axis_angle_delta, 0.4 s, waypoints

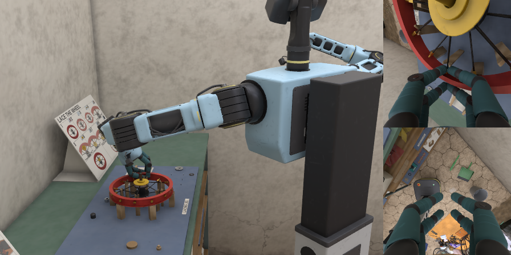R 332 -341 333, 0 0 -100, 1 -100 0, 13, tips 19 -14 131, 19 15 131, -19 15 131, -19 -14 131. L 517 248 87, -9 -50 -86, 44 75 -49, 0, tips 18 7 129, 19 -7 130, -19 -5 130, -19 5 130. Base. Camera -688 904 683, 77 -56 -30, -59 -81 -2

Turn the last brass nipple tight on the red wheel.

right position: 0.0 0.0 0.0; thumb: 0.0 0.1 0.0; index: 0.0 0.0 0.0; middle: 0.0 -0.1 0.0
left position: 0.1 0.2 -0.2; rotation: -0.69 0.67 0.28 13.4; thumb: 0.0 -1.4 -0.7; index: 0.0 2.5 -1.6; middle: 0.0 2.5 -1.6; ring: 0.0 -2.5 -1.6
base: 0.0 0.0 0.0
